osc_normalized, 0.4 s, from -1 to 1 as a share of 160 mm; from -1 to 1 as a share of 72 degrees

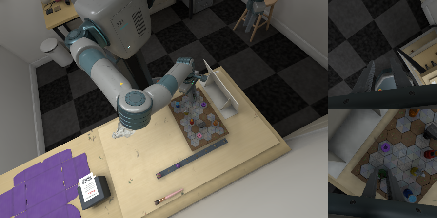R 511 -13 897, 21 1 -98, 6 -100 0, 21. L 519 538 977, 1 -1 -100, 64 -77 1, 42. Base. Camera 720 -365 1700, -34 22 -91, 77 63 -14

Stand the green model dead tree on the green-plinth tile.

[-0.001, 0.001, -0.035, 0.000, 0.000, 0.000, 0.99, 0.000, 0.000, 0.000, 0.000, 0.000, 0.000, 0.34, 0.000, 0.000, 0.000]
